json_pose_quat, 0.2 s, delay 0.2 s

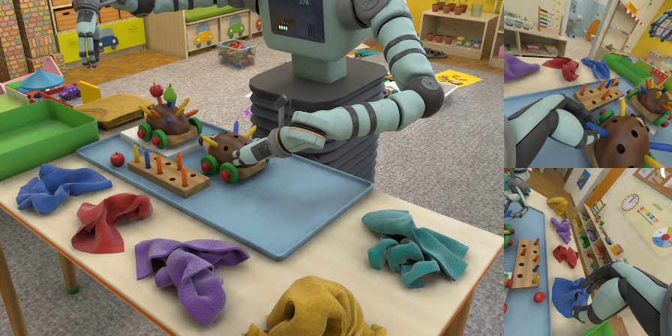R 639 -215 266, -1 0 -100, 77 64 0, 32, tips 13 17 105, 20 61 105, 5 62 106. L 521 157 91, -46 -75 -48, -88 34 32, 5, tips 13 -30 104, 20 -49 105, 5 -46 105. Base. Camera 1284 852 609, -66 -58 -47, -65 76 -1
{"right": {"position": [0.639, -0.215, 0.266], "rotation": [0.004, -0.426, -0.905, 0.000], "gripper": 0.032, "thumb": [0.013, 0.017, 0.105], "index": [0.020, 0.061, 0.105], "middle": [0.005, 0.062, 0.106]}, "left": {"position": [0.521, 0.157, 0.091], "rotation": [0.485, 0.550, -0.661, 0.163], "gripper": 0.005, "thumb": [0.013, -0.030, 0.104], "index": [0.020, -0.049, 0.105], "middle": [0.005, -0.046, 0.105]}, "base": [0.000, 0.000, 0.000]}

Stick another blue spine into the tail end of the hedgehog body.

{"right": {"position": [0.638, -0.215, 0.267], "rotation": [0.004, -0.426, -0.905, -0.001]}, "left": {"position": [0.514, 0.145, 0.083], "gripper": 0.000, "thumb": [0.013, -0.034, 0.103], "index": [0.020, -0.047, 0.104], "middle": [0.005, -0.045, 0.105]}}
